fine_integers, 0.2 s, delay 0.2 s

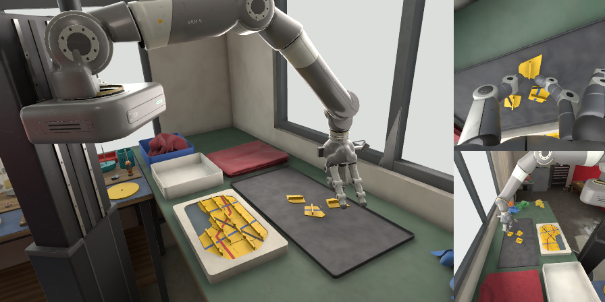R 642 321 68, 0 0 -100, 24 -97 0, 20, tips 0 -23 176, 30 123 159, 0 20 178, -30 124 157. Base. Camera 470 -570 560, -20 91 -36, 98 18 -8
64171,32102,6757,31165,3827,-44,1970,0,-2251,17589,3034,12286,15870,0,2049,17791,-3034,12445,15727,0,0,0

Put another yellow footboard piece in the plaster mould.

64183,32123,5739,31196,3784,15,1444,0,-1751,17589,3034,12514,15650,0,1549,17791,-3034,12367,15784,8,3,-2
